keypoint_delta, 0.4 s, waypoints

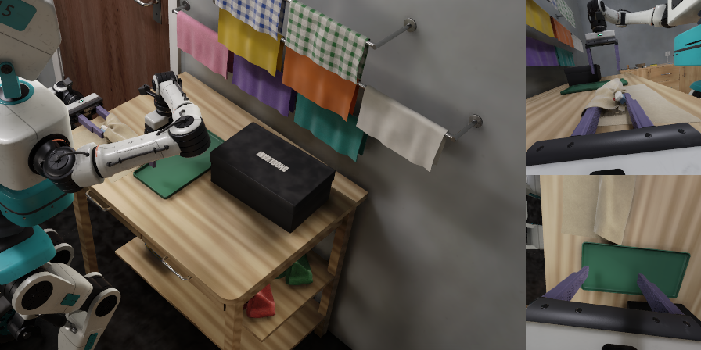R -188 1401 1517, 1 100 0, 70 0 72, 115. L -398 1464 1682, 71 0 -70, -70 -1 -71, 53. Base. Camera 1480, 5 70 72, 100 -7 0

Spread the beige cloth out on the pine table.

R500500500500500500500500500 L498500497497501498504499504 B500500500
